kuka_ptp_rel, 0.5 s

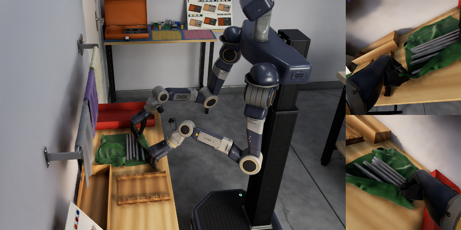R joints 24 22 -44 89 14 -64 15, 545 -87 28, 3 15 -99, 98 17 5, 0, tips 13 45 125, 22 50 126, 4 47 126, -12 47 122, -28 49 109. L joints 55 9 -81 102 -16 -65 48, 486 107 16, 15 -12 -98, -96 -25 -12, 0, tips 15 -40 125, 22 -52 126, 4 -48 125, -12 -47 121, -28 -49 109. Torso joints 593. Base. Camera 557 1322 1057, -11 -83 -54, -99 12 1

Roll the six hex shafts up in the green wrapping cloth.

R: PTP_REL {A1 0.10, A2 0.21, A3 0.16, A4 0.90, A5 0.14, A6 -0.99, A7 0.01}
R: SET_thumb({thumb_x 1.0, thumb_y 8.2, thumb_z -3.5})
R: SET_index({index_x -0.3, index_y -3.9, index_z -2.0})
R: SET_middle({middle_x 0.5, middle_y -2.2, middle_z -1.5})
L: PTP_REL {A1 -1.53, A2 1.82, A3 1.02, A4 0.86, A5 1.73, A6 -1.46, A7 0.03}
L: SET_thumb({thumb_x 0.4, thumb_y -6.6, thumb_z -3.6})
L: SET_index({index_x -1.0, index_y 4.4, index_z -2.5})
L: SET_middle({middle_x 0.4, middle_y 1.7, middle_z -1.2})
